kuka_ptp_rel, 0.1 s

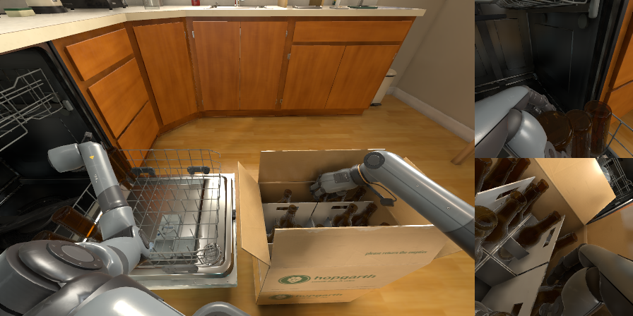R joints 55 46 -54 85 101 -64 -77, 615 -87 453, 25 8 -97, -32 95 -1, 27, tips 17 24 124, 25 67 125, 6 69 125, -13 40 66. L joints 18 23 62 82 -9 -63 55, 386 792 473, 55 10 -83, 23 -97 4, 50, tips 17 -14 124, 26 -78 125, 6 -82 124, -14 -43 56. Torso joints 232. Base. Head 24 42. Camera 127 34 993, 68 30 -67, 41 -91 0

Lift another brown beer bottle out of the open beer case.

R: GRIP(20.0)
R: SET_thumb({thumb_x -0.1, thumb_y -1.1, thumb_z -0.5})
R: SET_index({index_x 0.4, index_y 1.1, index_z 0.1})
R: SET_middle({middle_x 0.0, middle_y -2.0, middle_z 0.0})
L: PTP_REL {A1 -0.14, A2 0.13, A3 0.35, A4 -1.76, A5 0.60, A6 1.29, A7 -0.05}
L: GRIP(34.6)
